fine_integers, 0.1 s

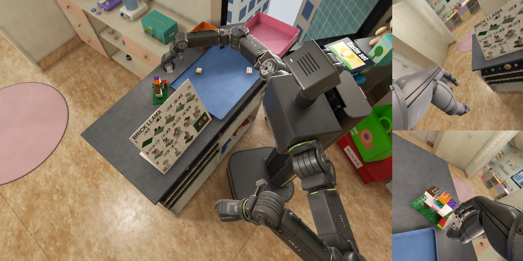R 533 -543 154, 0 1 -100, 100 -2 0, 26, tips 14 18 105, 21 56 106, 6 56 105, -9 35 47, -18 35 43. L 381 298 361, 0 0 -100, -97 26 0, 30, tips 13 -10 104, 12 -69 105, 5 -37 63, -8 -34 55, -17 -32 50. Base. Camera 454 389 1157, -2 -45 -89, -99 15 -6
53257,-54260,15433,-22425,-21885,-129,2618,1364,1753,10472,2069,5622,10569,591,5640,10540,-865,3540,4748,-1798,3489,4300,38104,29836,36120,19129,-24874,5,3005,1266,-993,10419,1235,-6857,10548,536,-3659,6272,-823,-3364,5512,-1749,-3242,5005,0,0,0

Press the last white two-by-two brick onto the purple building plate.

60394,-53324,14710,-22810,-21586,-81,1133,1574,4054,9861,1894,4476,10250,456,4507,10122,-835,3514,4765,-1761,3490,4289,38129,29865,36093,19117,-24863,17,3019,1209,-987,10493,1237,-6868,10549,538,-3658,6280,-825,-3368,5448,-1724,-3246,5017,2,0,5
